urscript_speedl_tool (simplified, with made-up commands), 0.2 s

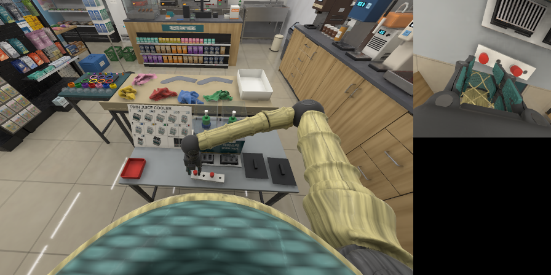R -68 703 348, 0 100 0, 100 0 -5, 40. Base. Head 1 50. Camera 819, 0 77 64, 100 0 0

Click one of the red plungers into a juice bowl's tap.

speedl(in_tool([-0.003, 0.001, 0.118, 0.00, 0.00, 0.00]), a=5)
rq_move(165)
set_base([0.000, 0.000, 0.00])
set_head([0.00, 0.00])
